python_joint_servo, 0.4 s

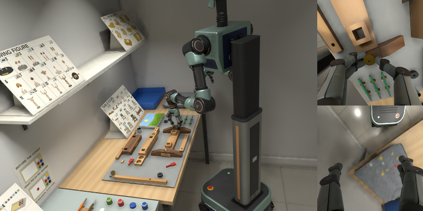R joints 5 0 107 0 -112 -90, 433 -238 162, 0 0 -100, 0 100 0, 126, tips 0 -75 146, 12 74 147, -12 74 147. L joints -26 11 117 10 -90 -165, 277 277 64, 0 0 -100, 98 18 0, 20, tips 0 19 145, 12 -18 146, -12 -18 146. Torso joints 874. Base. Camera -980 1276 992, 74 -52 -42, -62 -77 -15
right.servo_j([0.088, 0.000, 1.866, -0.001, -1.955, -1.572])
right.gripper.move(0.126)
right.move_thumb(0.000, -0.075, 0.146)
right.move_index(0.012, 0.074, 0.147)
right.move_middle(-0.012, 0.074, 0.147)
left.servo_j([-0.451, 0.193, 2.034, 0.173, -1.572, -2.875])
left.gripper.move(0.020)
left.move_thumb(0.000, 0.019, 0.145)
left.move_index(0.012, -0.018, 0.146)
left.move_middle(-0.012, -0.018, 0.146)
torso.move(0.874)
base.move(0.000, 0.000, 0.000)

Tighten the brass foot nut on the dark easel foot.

left.servo_j([-0.450, 0.191, 2.032, 0.172, -1.572, -2.893])
left.gripper.move(0.028)
left.move_thumb(0.000, 0.024, 0.145)
left.move_index(0.012, -0.021, 0.146)
left.move_middle(-0.012, -0.022, 0.146)
